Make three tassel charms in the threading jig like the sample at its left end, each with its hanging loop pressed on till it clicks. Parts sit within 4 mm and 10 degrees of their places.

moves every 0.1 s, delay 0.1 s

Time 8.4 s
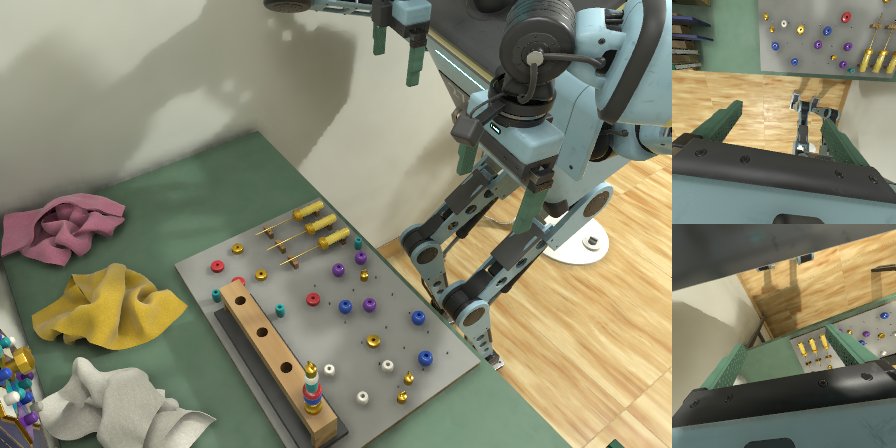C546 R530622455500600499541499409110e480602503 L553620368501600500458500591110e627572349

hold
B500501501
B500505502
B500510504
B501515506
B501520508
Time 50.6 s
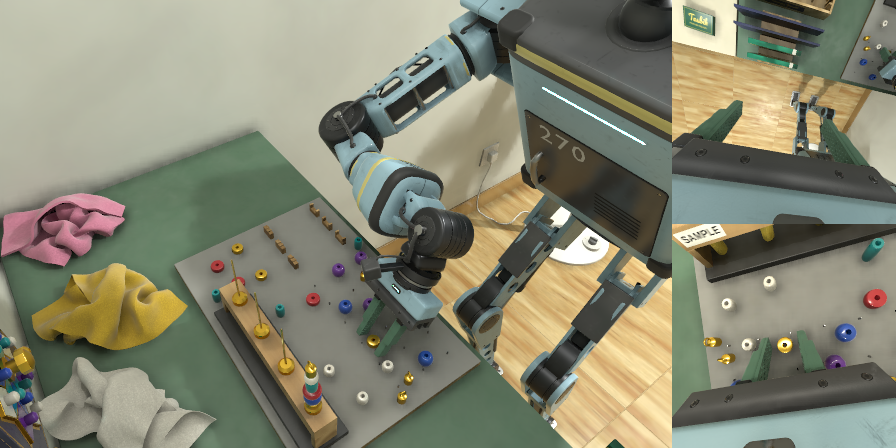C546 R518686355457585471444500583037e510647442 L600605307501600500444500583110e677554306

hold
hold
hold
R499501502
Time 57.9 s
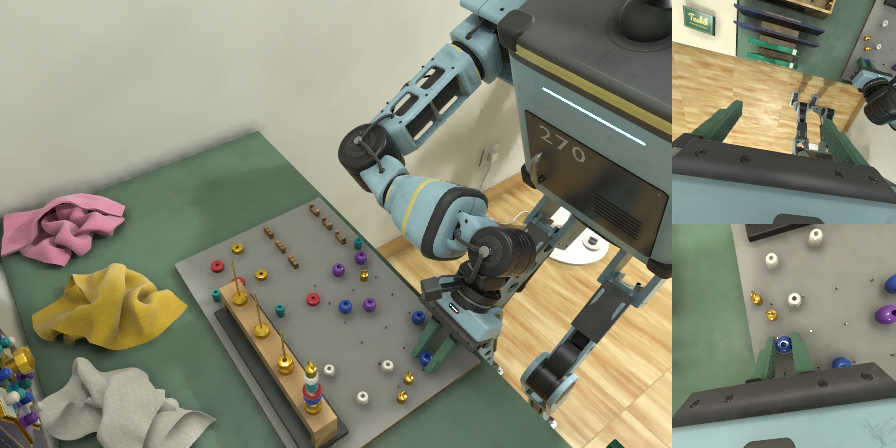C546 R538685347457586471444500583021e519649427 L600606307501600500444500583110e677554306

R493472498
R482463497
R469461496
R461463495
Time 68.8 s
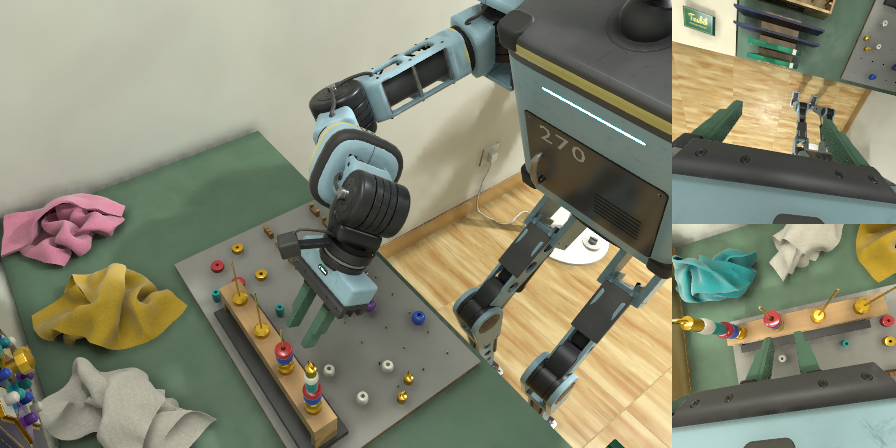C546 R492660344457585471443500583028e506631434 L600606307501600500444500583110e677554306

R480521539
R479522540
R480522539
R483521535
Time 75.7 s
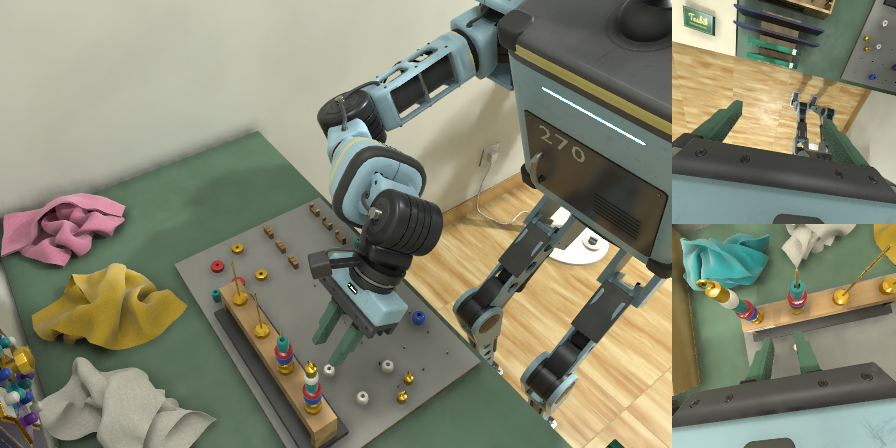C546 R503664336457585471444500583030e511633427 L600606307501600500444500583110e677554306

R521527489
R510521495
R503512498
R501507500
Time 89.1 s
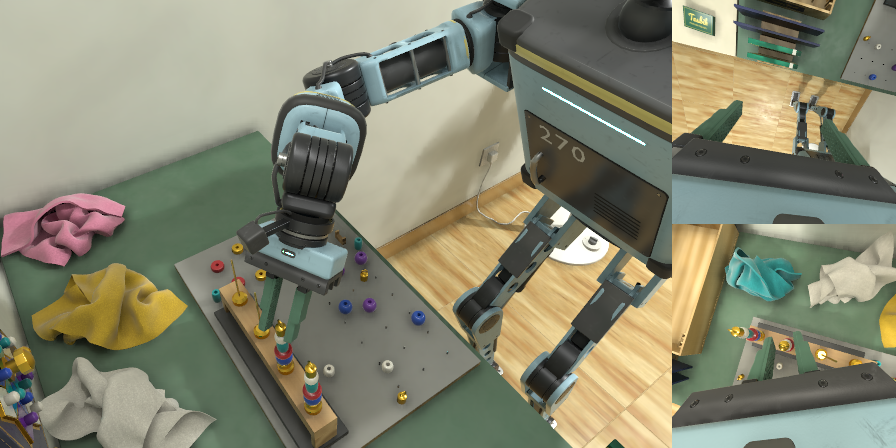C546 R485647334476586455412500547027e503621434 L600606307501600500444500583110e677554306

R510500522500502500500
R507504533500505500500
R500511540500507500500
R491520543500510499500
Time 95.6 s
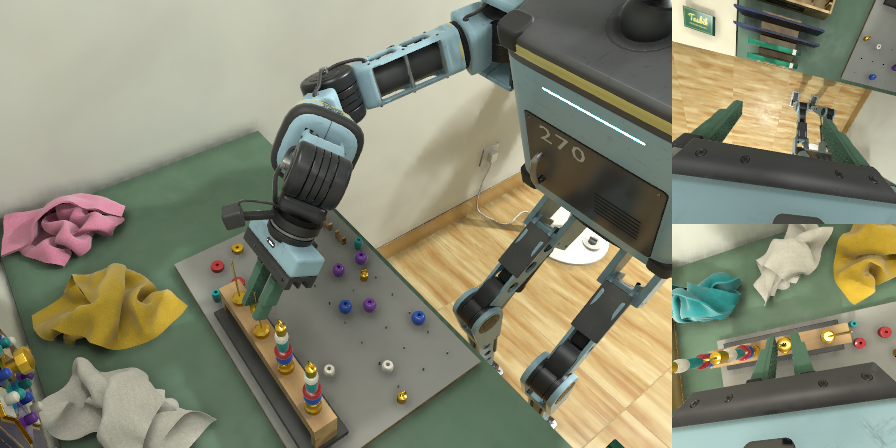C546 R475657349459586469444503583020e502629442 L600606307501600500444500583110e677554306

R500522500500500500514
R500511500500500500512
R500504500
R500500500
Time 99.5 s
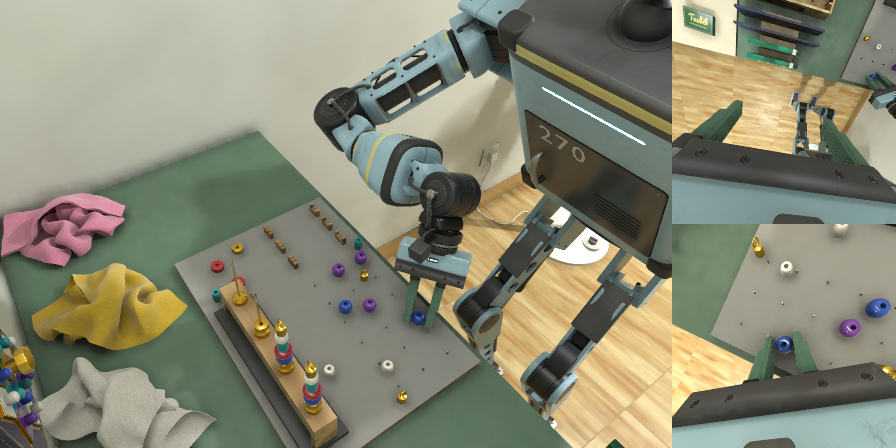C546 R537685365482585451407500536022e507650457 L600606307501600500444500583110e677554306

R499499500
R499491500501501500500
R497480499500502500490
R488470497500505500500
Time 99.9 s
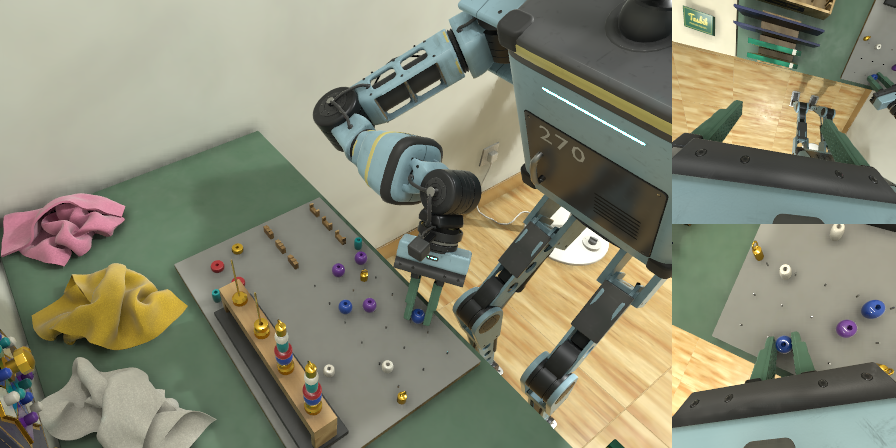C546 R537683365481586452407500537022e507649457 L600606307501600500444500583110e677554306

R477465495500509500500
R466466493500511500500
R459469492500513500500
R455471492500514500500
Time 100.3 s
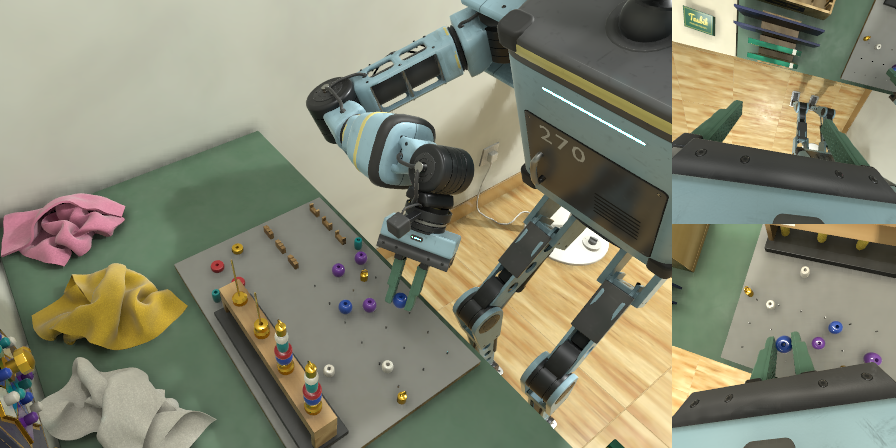C546 R526669363475586455413500549021e504642454 L600606307501600500444500583110e677554306

R456472492500514500500
R456472492500513500500
R456472492500513500500
R455472492500514500500
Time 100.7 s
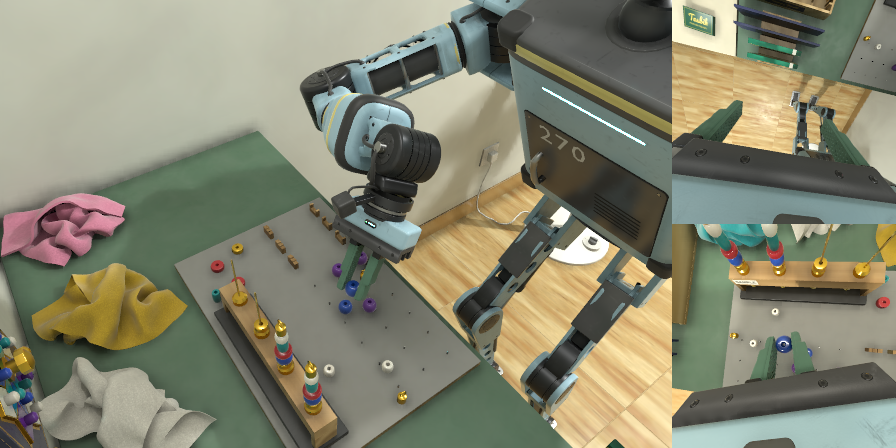C546 R507657359467586461424500565021e501634451 L600606307501600500444500583110e677554306

R456473492499514501500
R457473491499513501500
R459476490500512500500
R469483490500508500500
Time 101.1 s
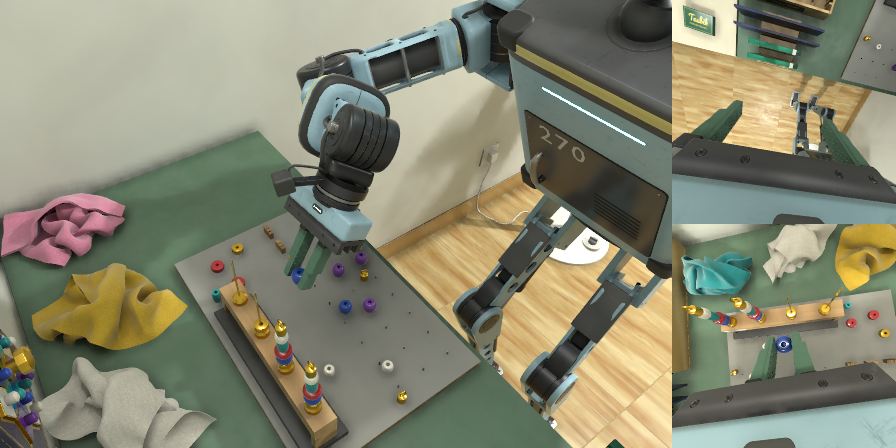C546 R488646356460586468439500579021e500626447 L600606307501600500444500583110e677554306

R481491492500504501500
R490496495500502501500
R495498497
hold
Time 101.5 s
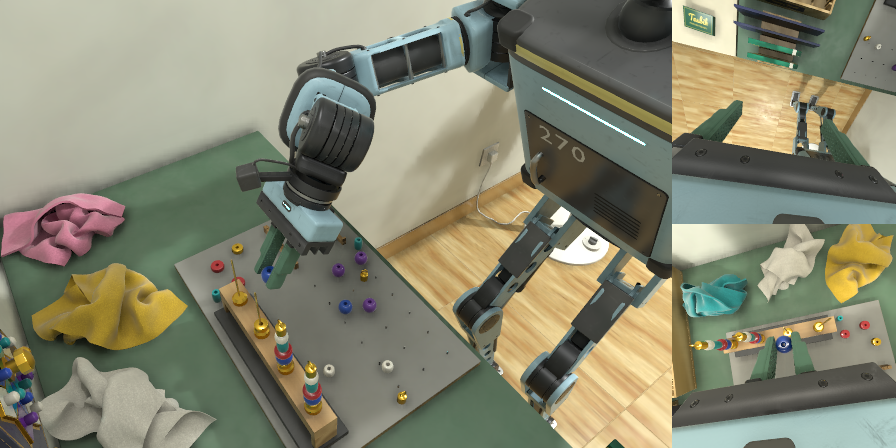C546 R480642353457586471444500583021e500621442 L600606307501600500444500583110e677554306

hold
R500500500
R499500500
hold
hold
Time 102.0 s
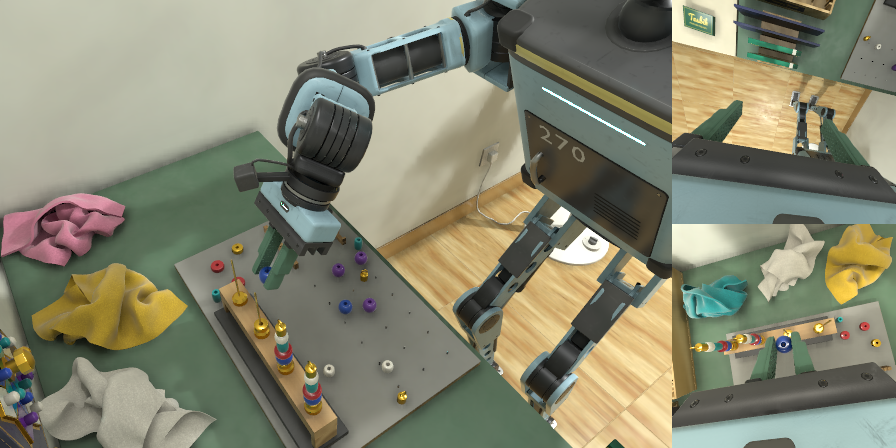C546 R480642352457586471444500583021e500621441 L600606307501600500444500583110e677554306

hold
R493501495
R486502491
R488506492
R494510496
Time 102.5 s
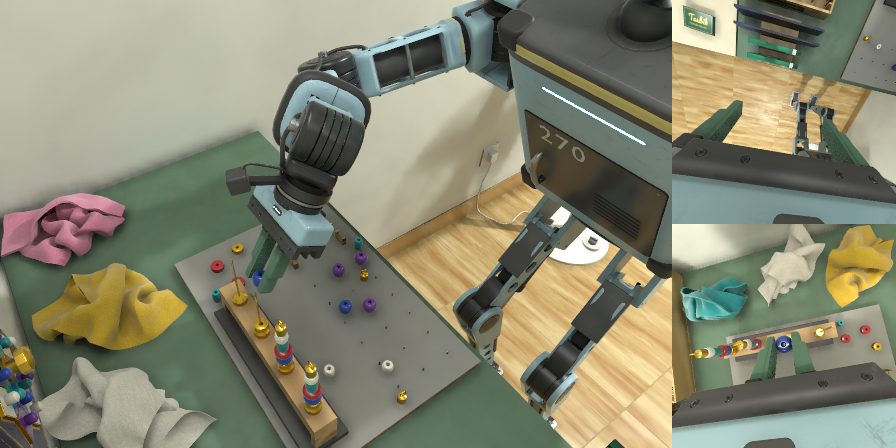C546 R477643351458586472444500583021e501620440 L600605307501600500444500583110e677554306

R498517499
R499522500
R500531500
R500535500
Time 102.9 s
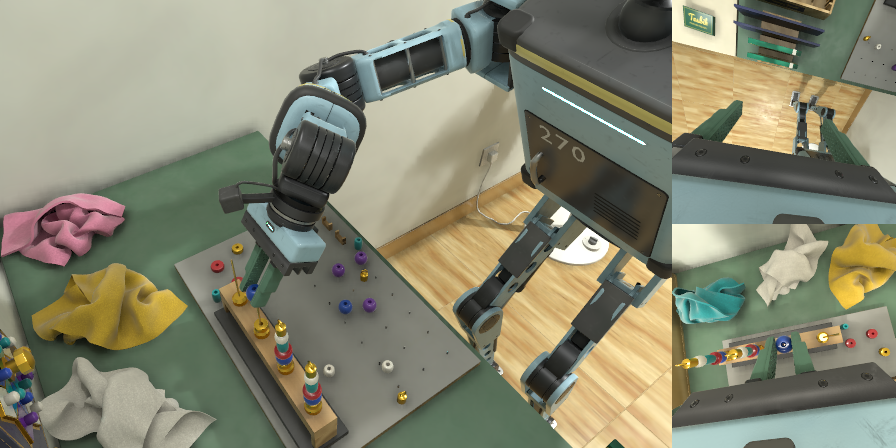C546 R475649349457586471444500583021e501623440 L600606307501600500444500583110e677554306

R500534501
R499526500499500500515
R500515500499500500512
hold
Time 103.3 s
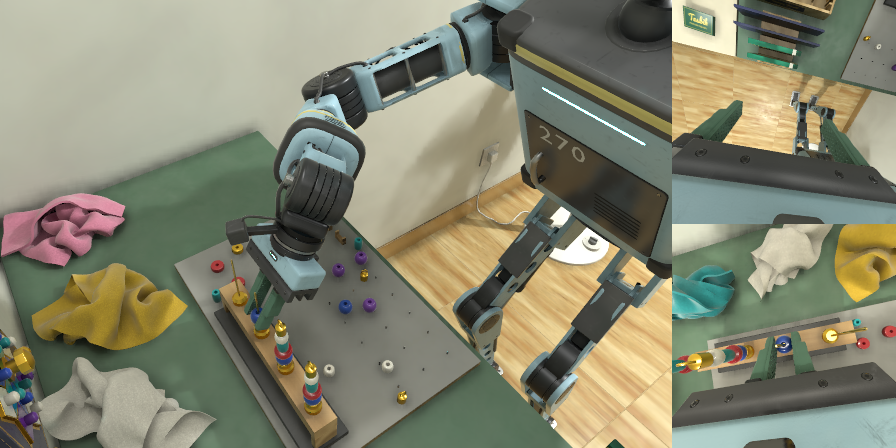C546 R475663349458586471444500583026e502630442 L600606307501600500444500583110e677554306

hold
hold
hold
R509499506500500500503
R517498513
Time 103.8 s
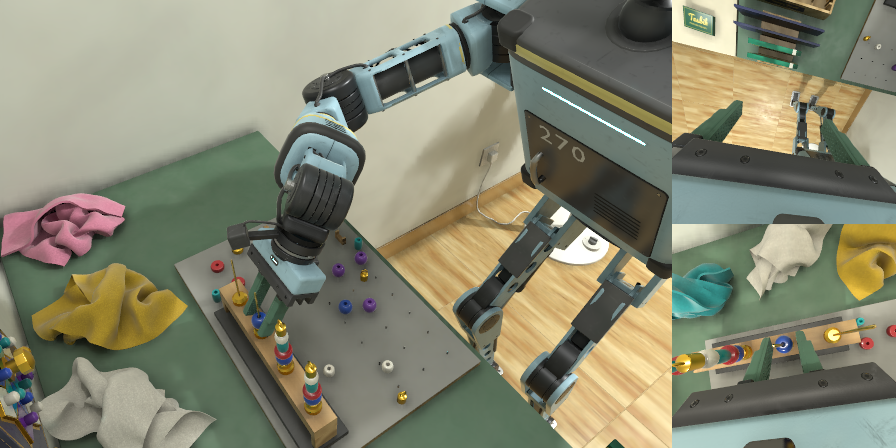C546 R476664350458586471444500583034e503631442 L600606307501600500444500583110e677554306

R517496522
R510494530
R497491539
R485488544
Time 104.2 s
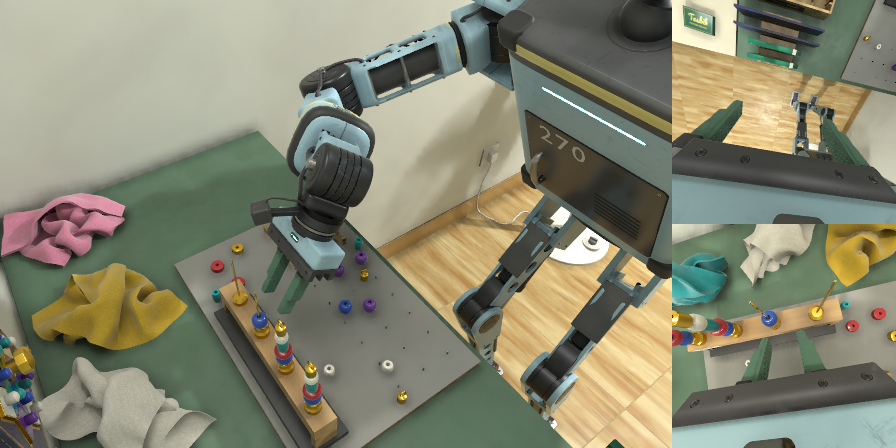C546 R481662360457585470444501583036e501632450 L600606307501600500444500583110e677554306

R477489547
R474494545
R470506535
R467520524
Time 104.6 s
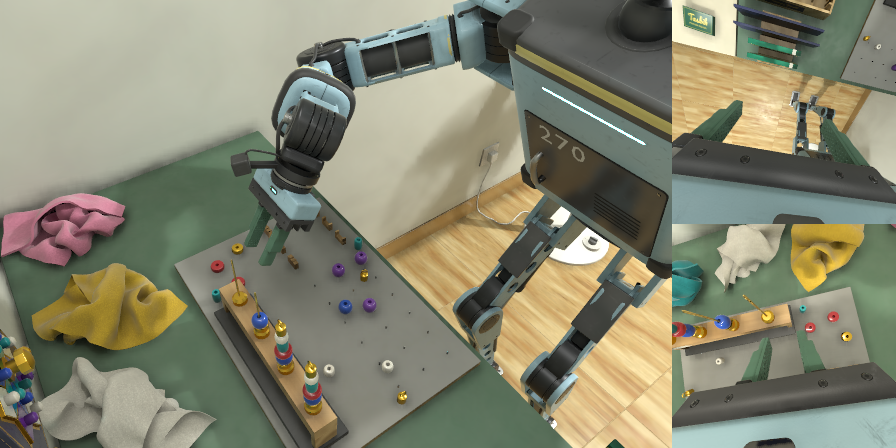C546 R471658379457586470444501583036e498630469 L600605307501600500444500583110e677554306

R470533514
R477539507
R488535503
R496525501
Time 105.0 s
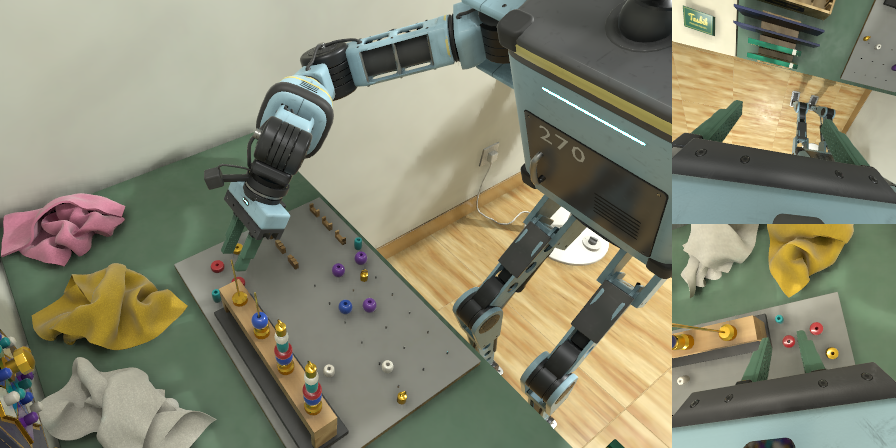C546 R460672385458586471444500583036e500634476 L600606307501600500444500583110e677554306

R500514500
R500506500
R500502500
hold
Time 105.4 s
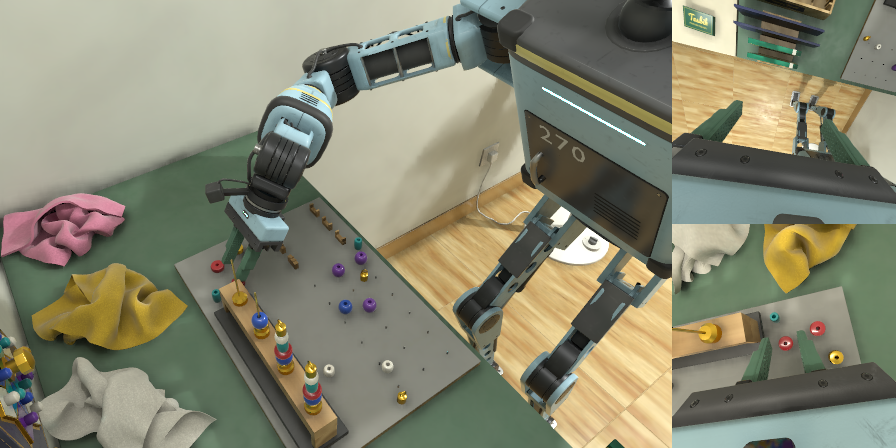C546 R460678385458586471444501583036e501637476 L600606307501600500444500583110e677554306

hold
hold
R500510499
R499519498
R500521498
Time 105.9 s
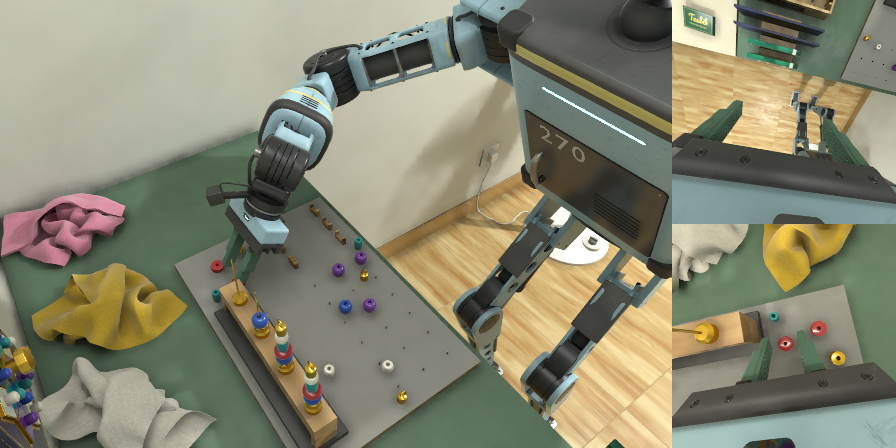C546 R460682384458586471444500583036e501638476 L600606307501600500444500583110e677554306

R500516499
R500510500
hold
R500501500500500500481
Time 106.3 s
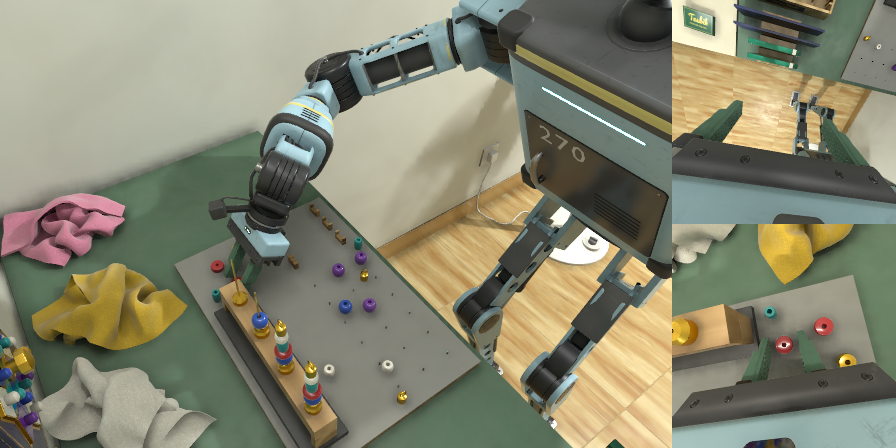C546 R460686384458586471444501583036e502640476 L600606307501600500444500583110e677554306

hold
hold
hold
R501499499
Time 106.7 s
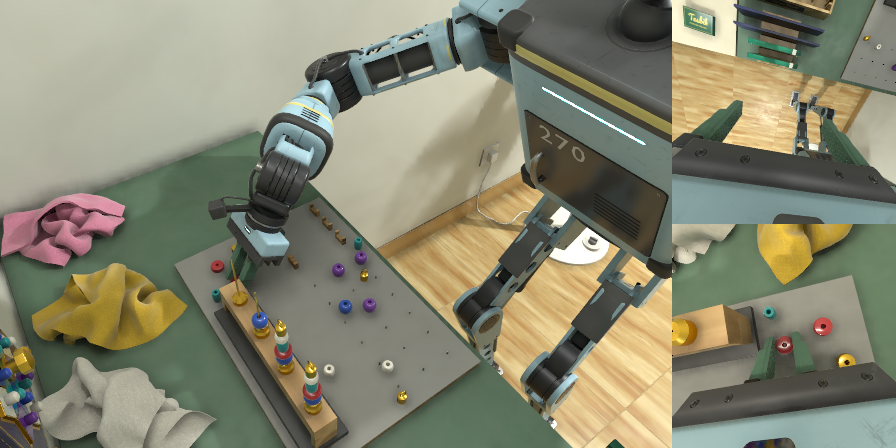C546 R460686384458586471444500583023e502640476 L600606307501600500444500583110e677554306

R501490499
R503478499500500500490
R514469500
R528466499
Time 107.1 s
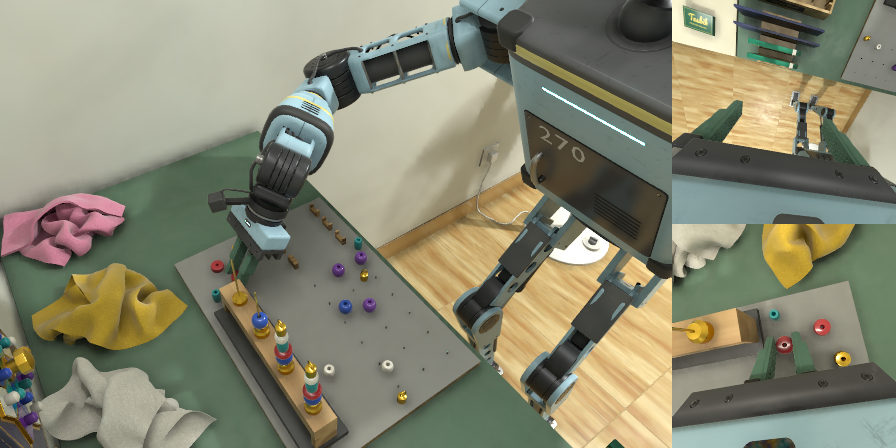C546 R461680384458586471444500583023e501639476 L600606307501600500444500583110e677554306

R536467494
R538468487
R531468475
R521465465
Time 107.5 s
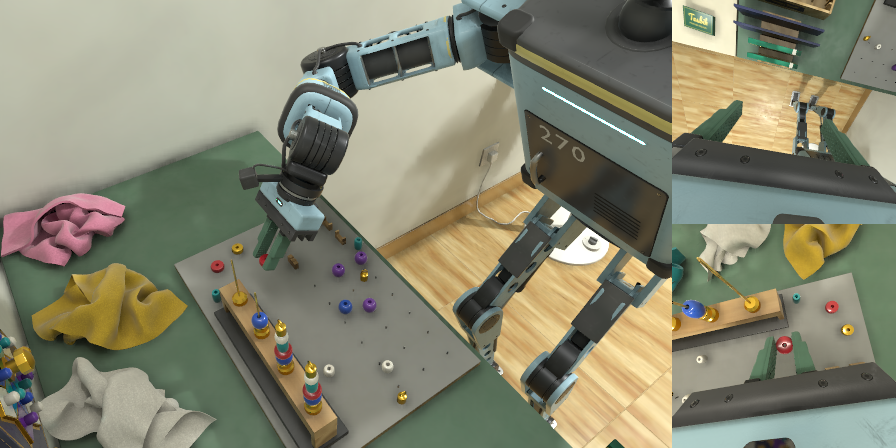C546 R476666380457585470444500583023e500635474 L600605307501600500444500583110e677554306

R515465460
R512465459
R509466460
R506469463
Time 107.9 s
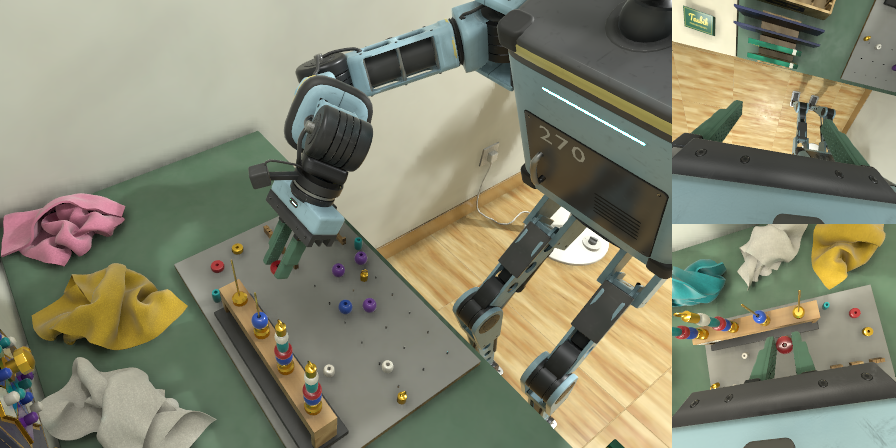C546 R482651363458586471444500583023e499629455 L600606307501600500444500583110e677554306

R499478473
R492488483
R492495492
R495497496
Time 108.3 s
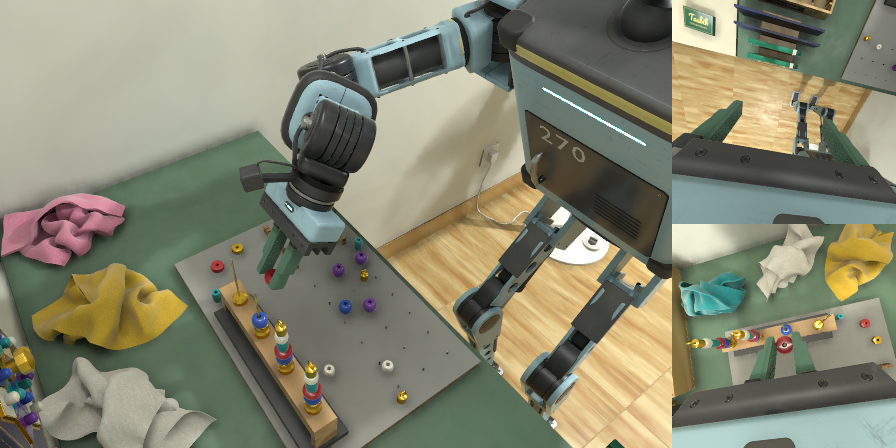C546 R480643353458586471444500583023e500622442 L600606307501600500444500583110e677554306

hold
R499499499
R500500499
hold
hold
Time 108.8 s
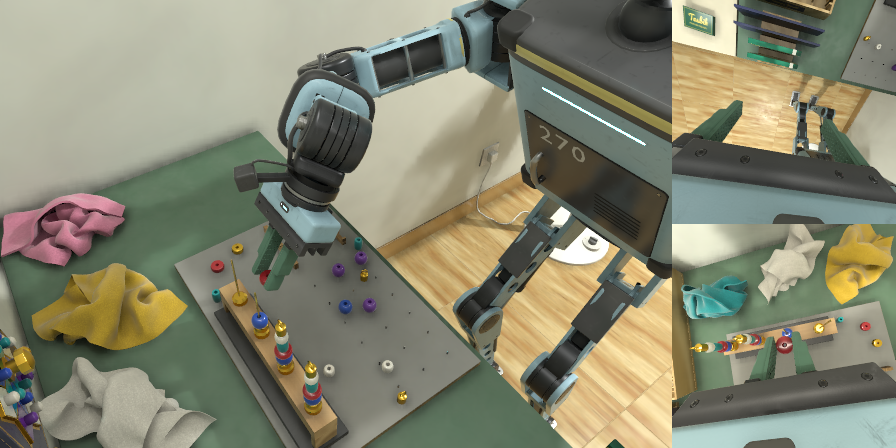C546 R480642352457586471444500583023e501622441 L600606307501600500444500583110e677554306

hold
R493501496
R487502492
R488504492
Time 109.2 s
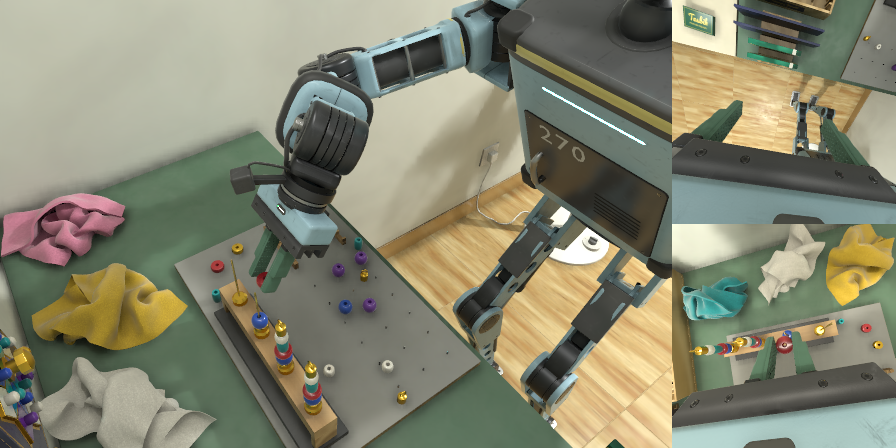C546 R477643351458586471444500583023e501621440 L600605307501600500444500583110e677554306

R493507495
R496511498
R499515500
R499523500
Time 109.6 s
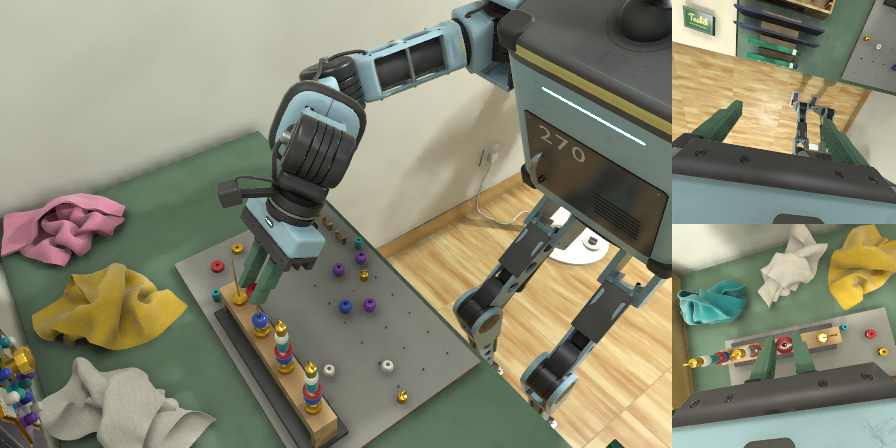C546 R475647349457586471444500583023e501623439 L600606307501600500444500583110e677554306

R499529500
R500528500
R500521500500500500515
R500512500500500500512
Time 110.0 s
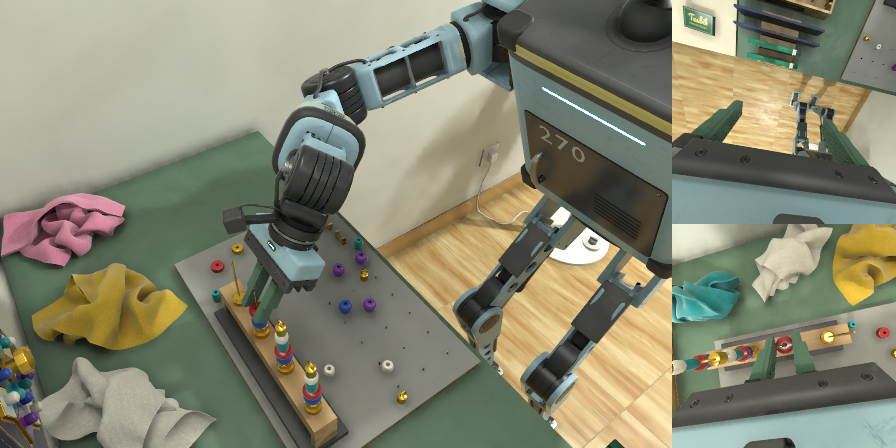C546 R475658349458586471444500583030e502629441 L600606307501600500444500583110e677554306

hold
hold
hold
hold
R507500505
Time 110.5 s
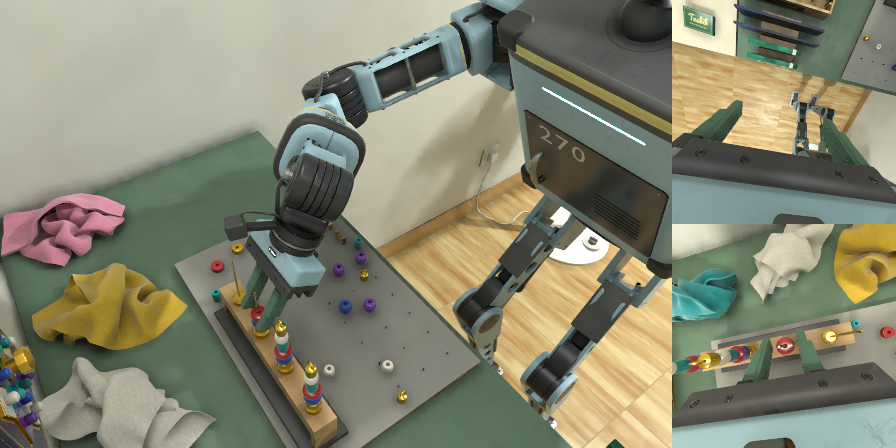C546 R475659349457586471444500583035e502629441 L600606307501600500444500583110e677554306

R515499511500499500500
R521498519500498500500
R519497525500497500494
R505496529500496500500
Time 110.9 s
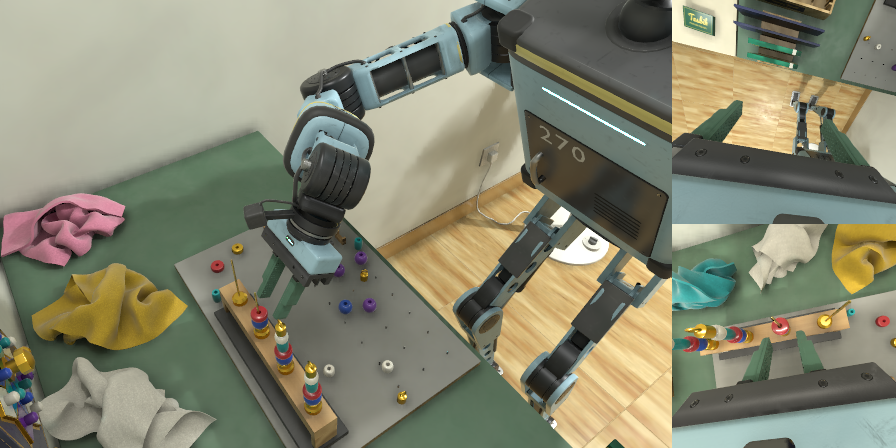C546 R482659355458585470442500582035e501631445 L600606307501600500444500583110e677554306

R489494531501495500500
R474493532501495500500
R466494531500494499500
R461501527500493499500
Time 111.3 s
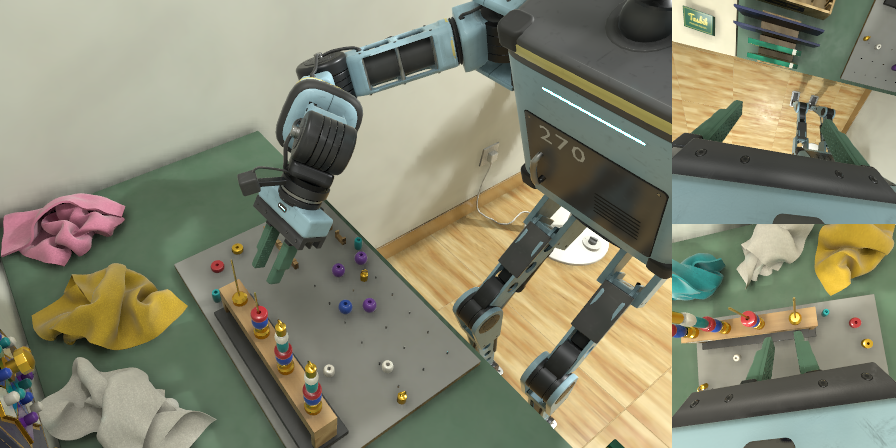C546 R473656370461586467435500576029e498630463 L600606307501600500444500583110e677554306

R459509521500493500500
R461519513500493500500
R464527506499494500500
R473535502499495501500
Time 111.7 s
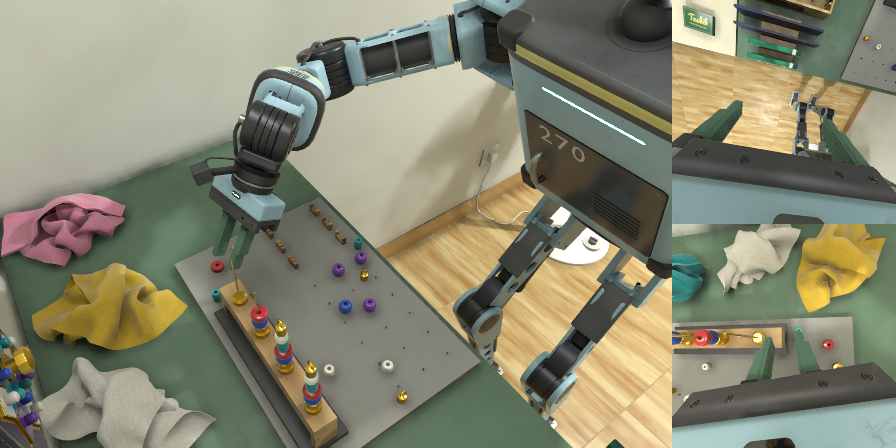C546 R457664376465586463428500569029e498631469 L600606307501600500444500583110e677554306

R482537501500496501500
R491531500500497501500
R496521500500498500500
R500512500
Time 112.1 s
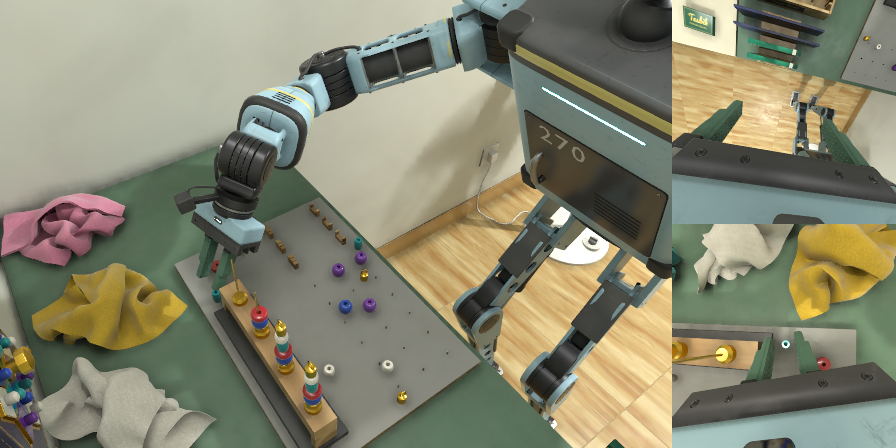C546 R452676376466586461425500566029e500635469 L600606307501600500444500583110e677554306

R500505499
hold
hold
hold
R501509500500500500494
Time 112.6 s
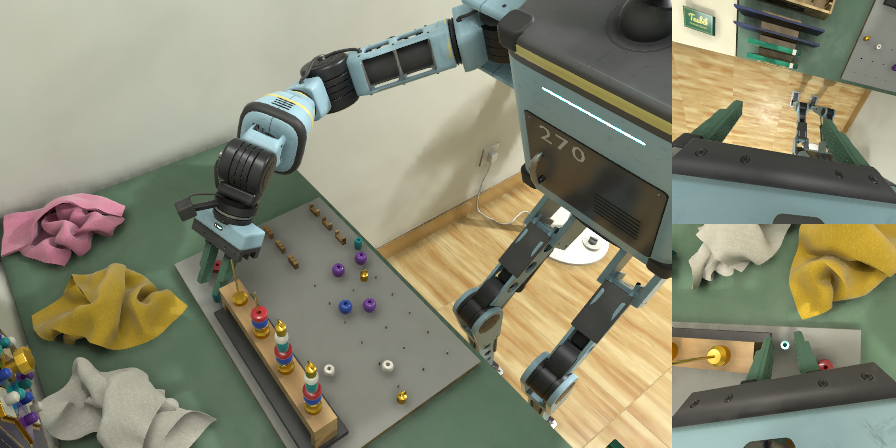C546 R452678376467586461424500566029e500636469 L600606307501600500444500583110e677554306

R501518499
R501520499
R500514499
R500508500
